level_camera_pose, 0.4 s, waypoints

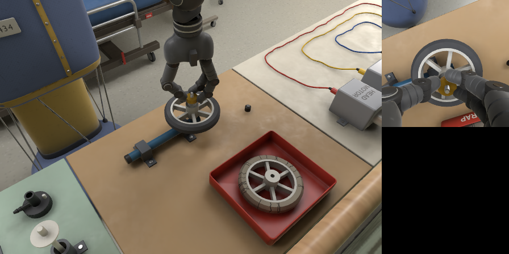R -13 501 552, 0 100 0, 97 0 24, 12, tips 0 -19 175, 15 8 174, -15 23 178. Camera 1384, -2 75 66, 100 2 0
R497625388500600500597500524012t500500500i500500500m500500500

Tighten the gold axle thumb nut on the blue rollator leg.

R497625387500600500599500510000t500536479i500481490m500465484
